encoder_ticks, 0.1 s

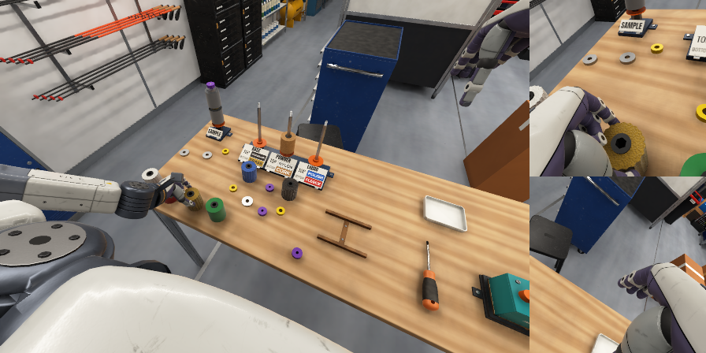R joints 99 32 -66 91 -113 98 -127, 610 -134 455, 0 0 -100, 100 0 0, 96, tips 15 -12 123, 21 106 124, 4 106 125, -13 107 122, -28 104 102. L joints 52 98 -102 128 -4 -42 141, 371 424 63, 29 -29 -91, -71 -70 0, 35, tips 15 -11 125, 15 -80 126, 6 -43 74, -10 -40 66, -22 -39 60. Torso joints 819. Base. Head 25 51. Camera 119 33 645, 57 27 -78, 43 -90 0
3179,2415,1293,3088,761,3163,599,96,15,-12,123,21,106,124,4,106,125,-13,107,122,-28,104,102,2637,3158,882,3509,2000,1568,3648,35,15,-11,125,15,-80,126,6,-43,74,-10,-40,66,-22,-39,60,819,0,0,2048,2336,2627

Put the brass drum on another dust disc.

3179,2415,1293,3087,761,3163,599,96,15,-12,123,21,106,124,4,106,125,-13,107,122,-28,104,102,2637,3158,882,3509,2000,1568,3648,19,16,-22,124,16,-69,125,6,-43,72,-10,-40,64,-21,-39,58,819,0,0,2048,2336,2627
